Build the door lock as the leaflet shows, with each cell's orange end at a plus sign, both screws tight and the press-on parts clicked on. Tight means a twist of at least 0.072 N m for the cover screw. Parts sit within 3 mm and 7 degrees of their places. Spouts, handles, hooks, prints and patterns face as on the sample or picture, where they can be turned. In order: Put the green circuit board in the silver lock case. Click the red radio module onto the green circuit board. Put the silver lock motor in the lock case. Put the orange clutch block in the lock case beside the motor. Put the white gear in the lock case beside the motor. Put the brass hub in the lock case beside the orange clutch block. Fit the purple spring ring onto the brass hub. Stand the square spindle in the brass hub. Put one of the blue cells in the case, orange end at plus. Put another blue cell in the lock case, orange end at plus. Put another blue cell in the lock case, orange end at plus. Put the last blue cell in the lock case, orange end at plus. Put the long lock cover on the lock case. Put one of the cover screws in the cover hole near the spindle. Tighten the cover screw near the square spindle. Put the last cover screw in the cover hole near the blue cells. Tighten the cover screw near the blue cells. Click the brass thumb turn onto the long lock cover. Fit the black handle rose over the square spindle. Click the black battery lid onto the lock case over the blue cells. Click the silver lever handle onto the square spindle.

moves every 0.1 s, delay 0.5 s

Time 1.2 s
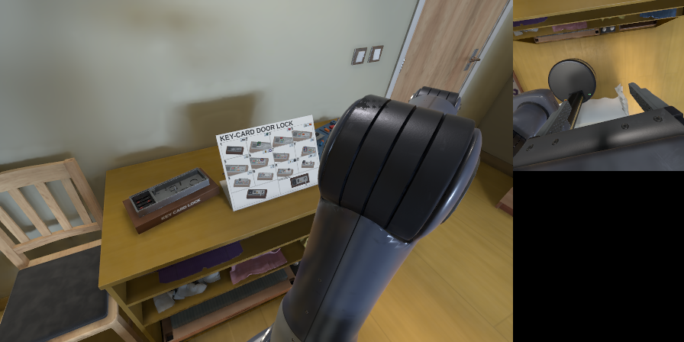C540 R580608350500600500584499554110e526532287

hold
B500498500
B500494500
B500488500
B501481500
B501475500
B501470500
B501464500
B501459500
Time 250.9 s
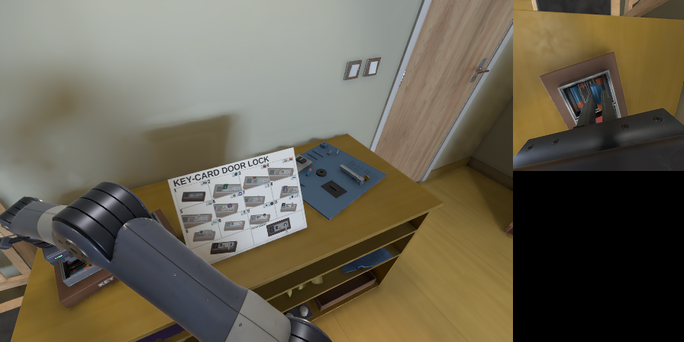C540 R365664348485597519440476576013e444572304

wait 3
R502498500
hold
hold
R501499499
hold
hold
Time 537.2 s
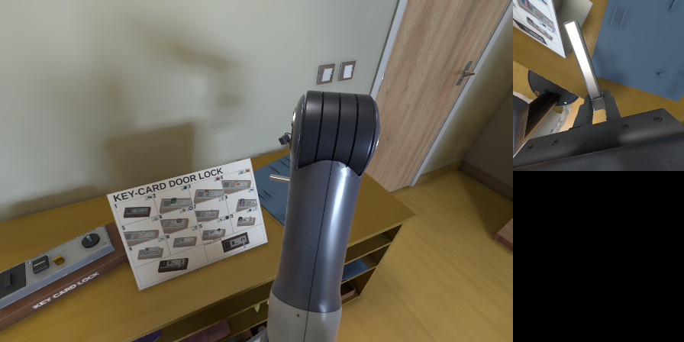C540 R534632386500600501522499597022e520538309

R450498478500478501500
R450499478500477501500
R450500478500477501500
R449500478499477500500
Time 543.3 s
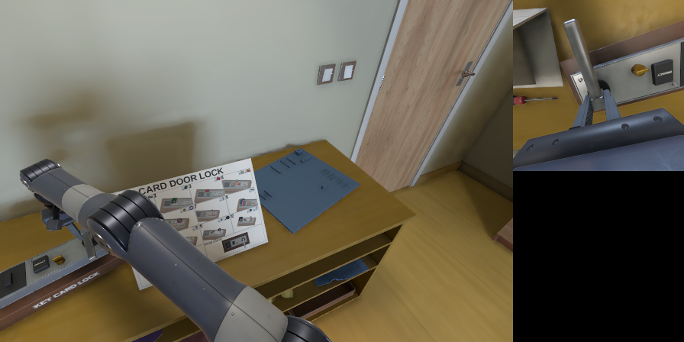C540 R371657362501600500420500439022e442588317

R502502500
R502502499
R501502500
R501502500
R501501500
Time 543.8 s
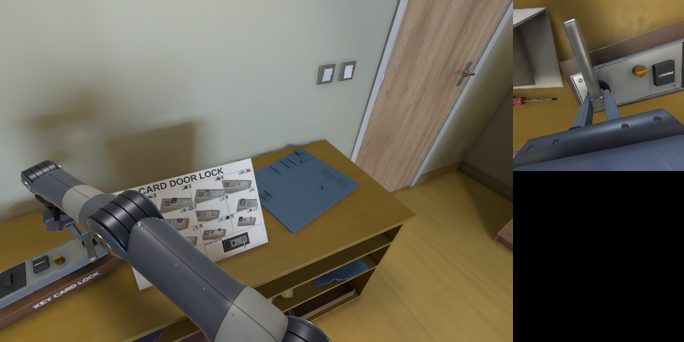C540 R371658362501600500420501439022e442589317

hold
hold
R502501499
R502504499
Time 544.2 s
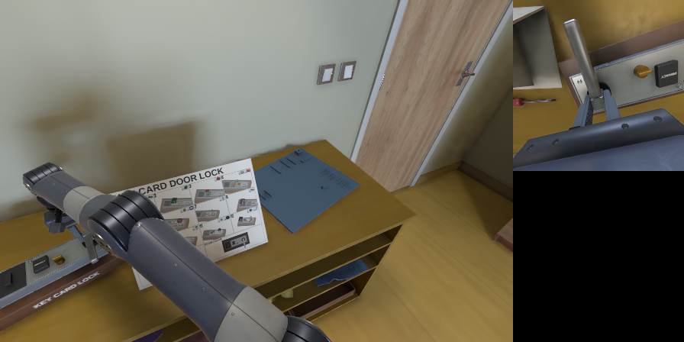C540 R371660362501600500420501439022e442589317

R502506499
R502508499
R502510499
R502512499
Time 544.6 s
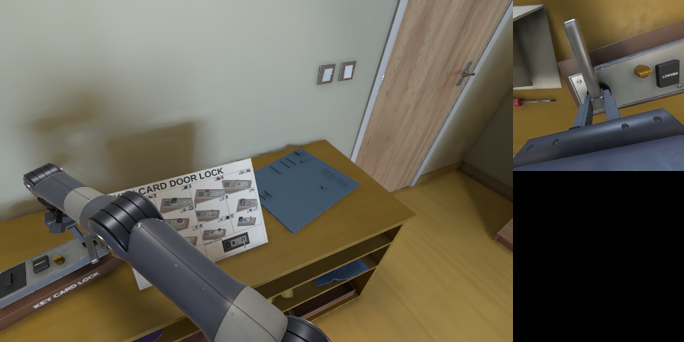C540 R371660362500600500420500439022e442589317

R502514499
R502516499
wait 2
R501513499
R501511499
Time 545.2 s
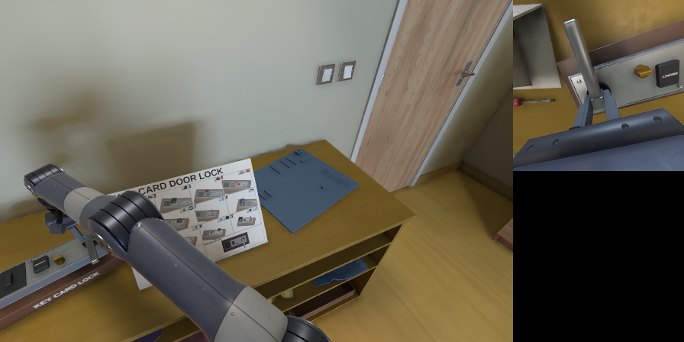C540 R370660362500600501420500440022e441589317

R501508499
R501506499
R501503499
R501501499
R501498499
R501496499
hold
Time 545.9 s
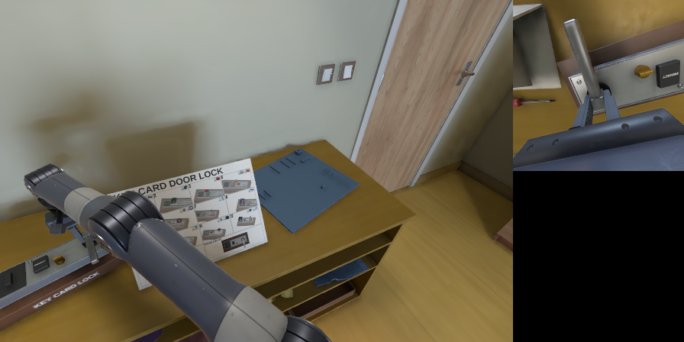C540 R371660362500600500420500439022e441589317

hold
R501496499500499500510
R501496499500499500507
hold
R502500500
hold
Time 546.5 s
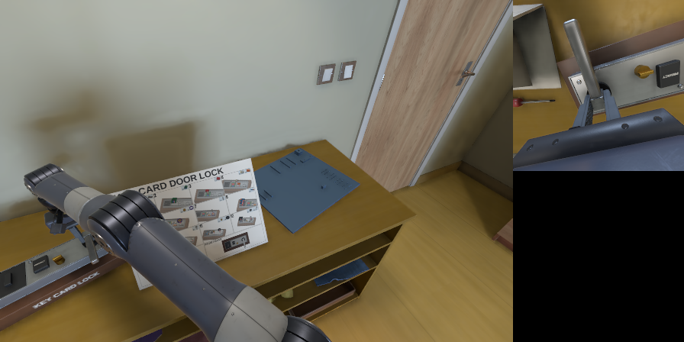C540 R371660362500600500420500439022e442588317

hold
hold
R502494500500500500522
R502488500
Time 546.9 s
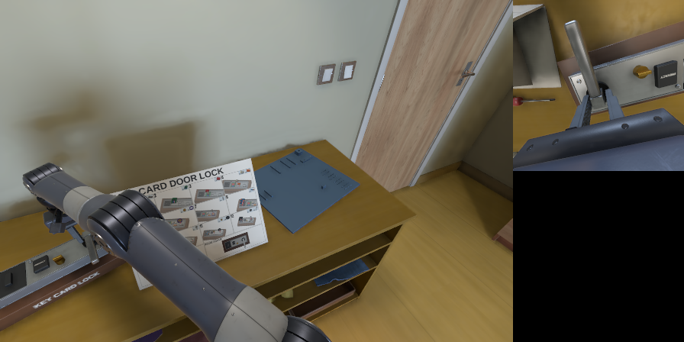C540 R371659362500600500421500439029e442588317

R501481499
R501475497
R499467492
R497462486
R496460481
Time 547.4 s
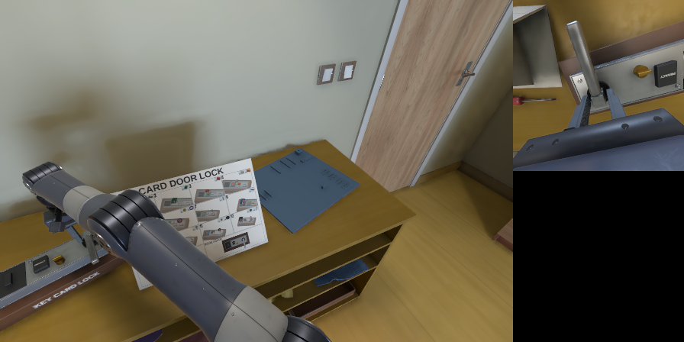C540 R371657362500600500421500439042e442587317

R496461478
R497466480
R498473484
R498480488
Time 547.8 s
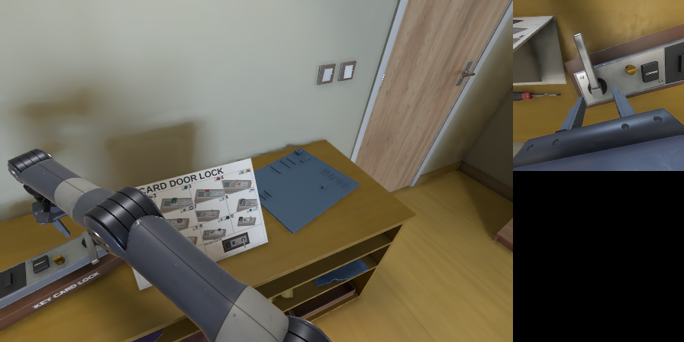C540 R370646360500600500421500439051e443585315

R499487492
R501493496
R502497498
hold
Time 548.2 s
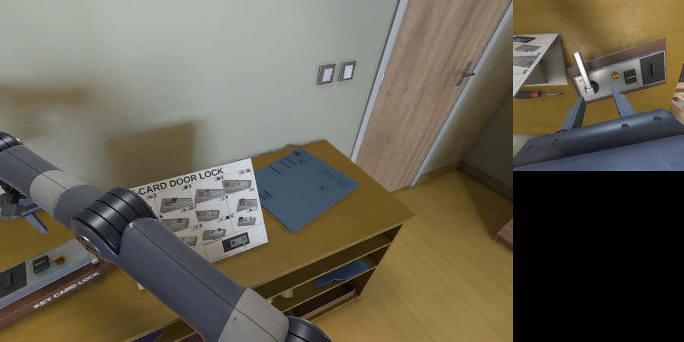C540 R368630351500600501421500439051e442581311

hold
hold
hold
hold
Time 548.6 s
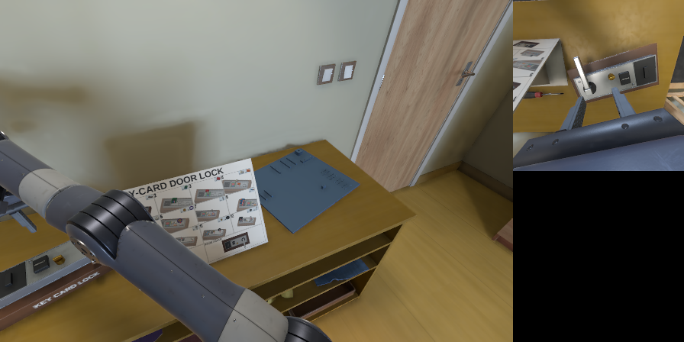C540 R367626348500600500421500439051e441581309

hold
hold
hold
hold
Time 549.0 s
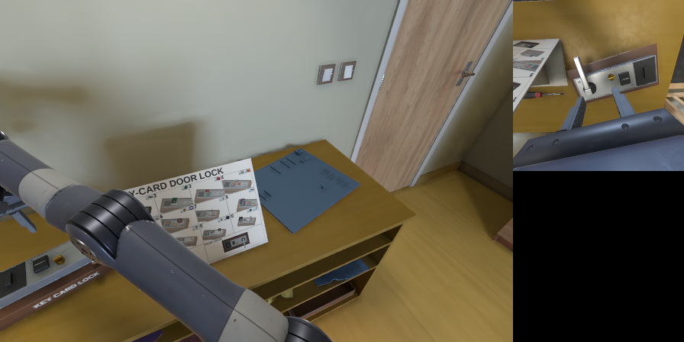C540 R367626348500600500421500439051e442580309

hold
hold
hold
hold
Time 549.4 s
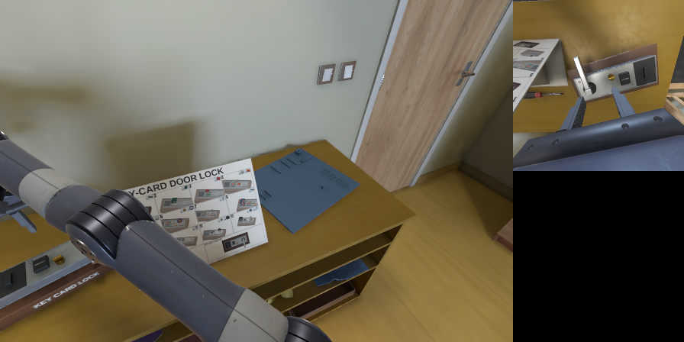C540 R367626348500600500421500439051e441581309

done
